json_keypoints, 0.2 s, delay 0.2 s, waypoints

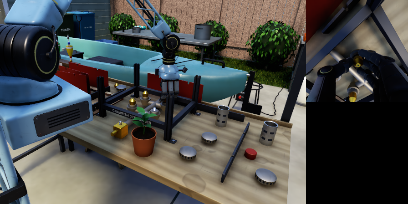R 690 55 96, 0 0 -100, -49 -87 0, 23, tips 0 -21 176, 30 12 176, 0 25 179, -30 11 176. Base. Camera -96 -614 544, 65 63 -42, 71 -71 3
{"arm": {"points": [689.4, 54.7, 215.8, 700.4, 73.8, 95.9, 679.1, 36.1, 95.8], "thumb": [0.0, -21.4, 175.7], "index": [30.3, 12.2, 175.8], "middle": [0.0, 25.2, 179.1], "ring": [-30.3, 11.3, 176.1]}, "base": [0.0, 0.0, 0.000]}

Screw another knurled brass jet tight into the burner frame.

{"arm": {"points": [691.3, 52.4, 214.5, 705.8, 58.6, 94.6, 677.3, 49.3, 94.4], "thumb": [0.0, -22.3, 175.7], "index": [30.3, 12.1, 175.9], "middle": [0.0, 24.3, 179.1], "ring": [-30.3, 12.1, 176.2]}, "base": [-0.1, 0.0, -0.001]}
